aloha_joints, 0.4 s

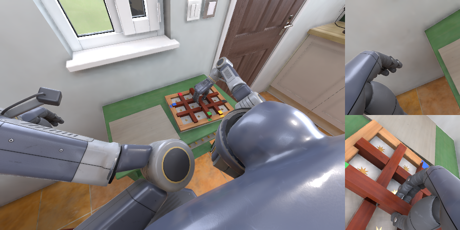R joints 69 69 -66 40 95 -101 -106, 438 -510 818, -1 3 -100, 25 97 2, 18, tips 15 30 124, 24 64 125, 7 63 125, -10 42 56, -22 42 51. L joints -71 88 53 119 -79 -97 -42, 419 118 1061, 0 0 -100, -100 0 0, 96, tips 15 12 123, 21 -106 124, 4 -106 125, -13 -107 122, -28 -104 102. Torso joints 516. Base. Camera 94 -47 1370, 50 -36 -79, -58 -81 0
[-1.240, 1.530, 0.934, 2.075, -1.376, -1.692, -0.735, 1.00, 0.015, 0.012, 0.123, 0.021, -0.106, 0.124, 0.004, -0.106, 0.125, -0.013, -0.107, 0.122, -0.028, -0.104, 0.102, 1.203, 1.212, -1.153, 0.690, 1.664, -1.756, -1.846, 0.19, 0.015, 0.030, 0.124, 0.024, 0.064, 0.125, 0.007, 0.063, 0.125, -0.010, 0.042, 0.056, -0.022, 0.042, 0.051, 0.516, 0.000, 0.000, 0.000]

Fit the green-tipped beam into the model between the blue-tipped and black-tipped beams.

[-1.241, 1.530, 0.933, 2.076, -1.376, -1.692, -0.735, 1.00, 0.015, 0.012, 0.123, 0.021, -0.106, 0.124, 0.004, -0.106, 0.125, -0.013, -0.107, 0.122, -0.028, -0.104, 0.102, 1.208, 1.196, -1.153, 0.698, 1.654, -1.737, -1.847, 0.04, 0.017, 0.046, 0.120, 0.022, 0.056, 0.123, 0.006, 0.054, 0.122, -0.010, 0.042, 0.056, -0.021, 0.042, 0.050, 0.516, 0.000, 0.000, 0.000]
